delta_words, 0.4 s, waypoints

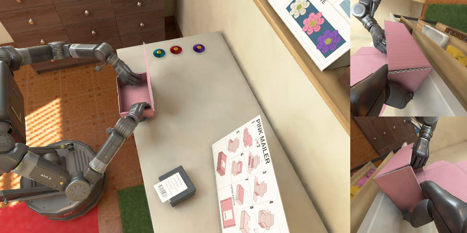R -145 1055 661, 46 84 28, -18 -22 96, 22, tips 14 33 123, 21 69 126, 4 69 126, -13 68 122, -27 67 109. L -202 1055 881, 67 71 21, -31 0 95, 4, tips 13 -38 122, 21 -56 124, 3 -58 124, -13 -60 121, -28 -60 109. Base. Camera 1878, 1 85 53, 100 -1 0

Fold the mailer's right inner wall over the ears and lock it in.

R right 3 near 2 tipaway 3 cw 1 tipright 1 close 19t503516495i499488497m501490497r500496499l500498500 L left 2 down 20 away 1 tipaway 0 close 4t506472486i499513495m501506497r500503499l500501500 B500500500
